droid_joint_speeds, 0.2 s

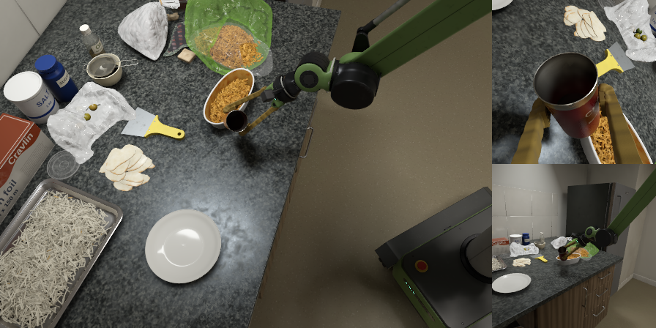R joints 46 44 146 24 44 99, 721 -589 130, 69 -32 -65, 19 -79 59, 57. Torso joints 319. Camera 934 26 1025, -17 -47 -87, -89 46 -7

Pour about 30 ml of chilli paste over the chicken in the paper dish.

[0.19, 0.14, -0.16, 0.06, 0.02, -1.24, 0.56, 0.000]
